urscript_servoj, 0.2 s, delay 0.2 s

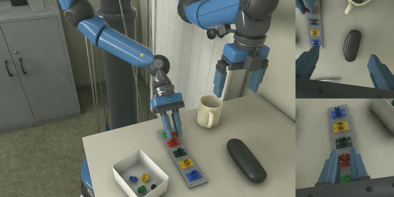R joints -54 7 64 -44 -48 -109, 454 99 55, 69 7 -72, 10 -99 0, 23. L joints 3 15 100 0 -115 -3, 512 239 243, 0 0 -100, 0 100 0, 94. Torso joints 845. Camera 975 -109 602, -78 18 -60, 22 97 0
servoj([-0.9351, 0.1306, 1.1109, -0.7629, -0.8363, -1.9003]) # right
rq_move(193) # right
servoj([0.0539, 0.2593, 1.7418, 0.0001, -2.0013, -0.0538]) # left
rq_move(0) # left
set_torso([0.845])

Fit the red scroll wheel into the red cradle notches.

servoj([-0.8193, 0.2148, 1.1380, -0.3183, -1.0352, -2.3375]) # right
rq_move(254) # right
